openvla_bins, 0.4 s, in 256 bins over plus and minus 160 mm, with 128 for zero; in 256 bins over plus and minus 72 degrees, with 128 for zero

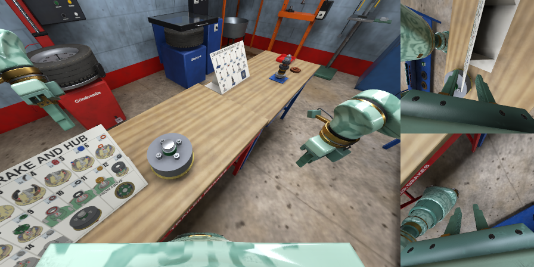R 345 91 439, 0 65 76, 93 -28 23, 27. L -394 -26 397, 35 83 43, -61 -15 78, 40. Base. Head 0 50. Camera 584, 0 -64 -77

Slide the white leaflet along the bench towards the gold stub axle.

128 128 128 128 128 128 63 145 137 112 139 126 136 92 128 128 128 128 128
